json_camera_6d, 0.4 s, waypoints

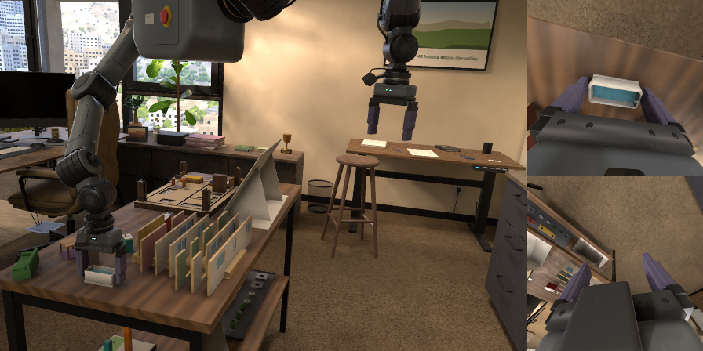R 324 -111 1057, -5 97 25, 63 23 -74, 94. L -408 250 1035, -5 97 25, -97 -11 20, 94. Base. Camera 544, 5 -97 -25
{"right": {"position": [0.324, -0.111, 1.057], "rotation": [0.777, -0.119, 0.618, 0.628, 0.227, -0.745], "gripper": 0.094}, "left": {"position": [-0.408, 0.250, 1.035], "rotation": [-0.221, 0.235, -0.947, -0.974, -0.105, 0.201], "gripper": 0.094}, "base": [0.000, 0.000, 0.000]}

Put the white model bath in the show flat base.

{"right": {"position": [0.324, -0.111, 1.058], "rotation": [0.777, -0.119, 0.618, 0.627, 0.227, -0.745], "gripper": 0.094}, "left": {"position": [-0.409, 0.249, 1.036], "rotation": [-0.213, 0.236, -0.948, -0.976, -0.104, 0.194], "gripper": 0.070}, "base": [0.000, 0.000, -0.001]}
